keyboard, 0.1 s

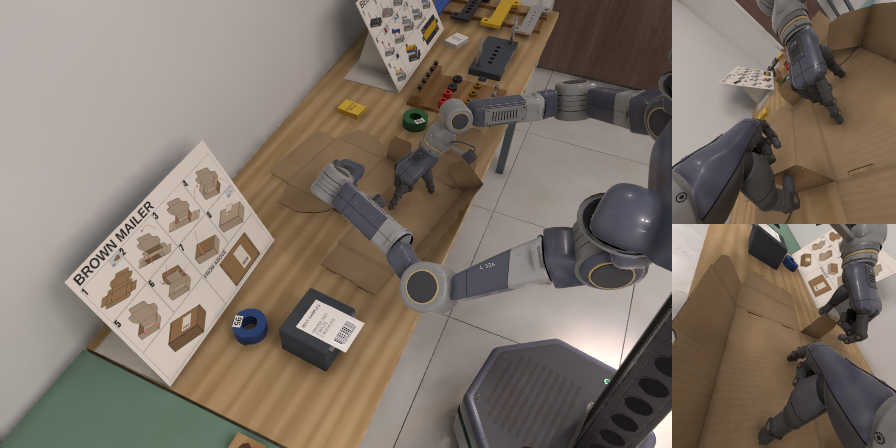R 174 1051 1045, -1 100 1, -88 0 -48, 74, tips 15 -14 123, 15 107 123, 6 43 74, -10 40 66, -22 39 59. L 14 1000 1016, -11 95 28, -40 22 -89, 28, tips 16 -17 107, 16 -76 108, 6 -44 74, -10 -40 66, -21 -39 59. Base. Camera 1063, -1 74 67, 100 2 0

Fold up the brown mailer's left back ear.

R> x15 index 1 -1 0 L> d6 f3 w9 x1
